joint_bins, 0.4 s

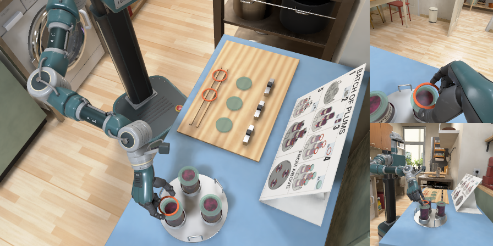R joints 71 47 -71 70 37 -61 104, 752 -346 132, 45 24 -86, 47 -88 0, 36, tips 15 11 124, 15 81 126, 6 44 72, -10 40 64, -22 39 58. Torso joints 659. Camera 1069 -418 1052, -45 26 -85, 63 77 -10

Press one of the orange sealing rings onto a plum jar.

125 125 128 123 126 132 129 95 128 128 128 128 128 128 128 128 129 128 128 128 128 128 128 128
